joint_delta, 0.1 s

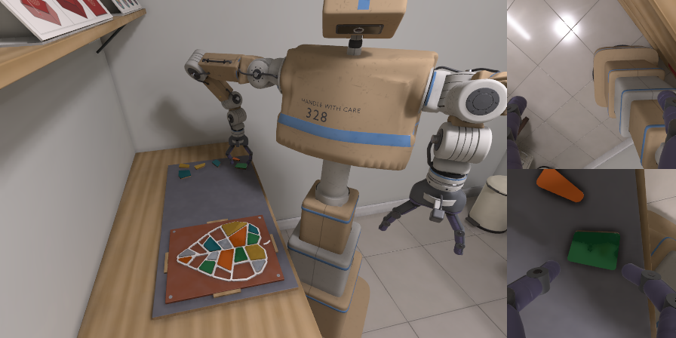R joints 9 94 -131 123 35 -23 -44, -83 -473 54, 0 1 -100, -42 91 1, 61, tips 0 -39 146, 0 38 146. L joints 119 40 -110 124 -77 17 -97, 324 260 285, 0 0 -100, 0 -100 0, 126, tips 0 75 146, 0 -74 147. Torso joints 624. Base. Camera 868 157 753, -72 -42 -55, -49 87 -3

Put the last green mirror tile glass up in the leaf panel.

R497491495495511497502501t500500500i500500500 B500500500
